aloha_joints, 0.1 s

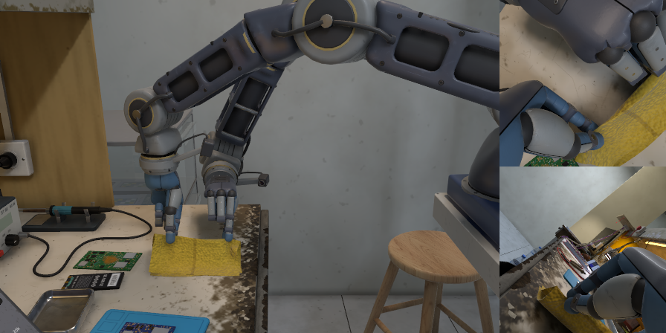R joints 17 63 -3 87 64 88 -154, 675 -112 792, -4 59 -81, -5 81 59, 0, tips 10 35 105, 14 42 105, 5 38 53, -8 36 47. L joints -26 65 -4 54 6 61 -64, 769 -105 792, -5 59 -81, -6 81 59, 0, tips 12 -32 105, 14 -43 105, 5 -38 53, -9 -36 47. Torso joints 472. Camera 597 603 1141, 5 -95 -30, -100 -4 -3
[-0.459, 1.134, -0.076, 0.948, 0.097, 1.057, -1.116, 0.00, 0.012, -0.032, 0.105, 0.014, -0.043, 0.105, 0.005, -0.038, 0.053, -0.009, -0.036, 0.047, 0.294, 1.102, -0.055, 1.524, 1.117, 1.536, -2.683, 0.00, 0.010, 0.035, 0.105, 0.014, 0.042, 0.105, 0.005, 0.038, 0.053, -0.008, 0.036, 0.047, 0.472]

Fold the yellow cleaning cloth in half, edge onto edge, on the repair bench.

[-0.495, 1.215, -0.089, 0.825, 0.082, 1.112, -1.069, 0.00, 0.015, -0.052, 0.097, 0.018, -0.023, 0.096, 0.005, -0.038, 0.053, -0.009, -0.035, 0.047, 0.338, 1.170, -0.050, 1.448, 1.097, 1.586, -2.683, 0.00, 0.015, 0.056, 0.096, 0.018, 0.023, 0.096, 0.005, 0.038, 0.053, -0.008, 0.035, 0.047, 0.472]
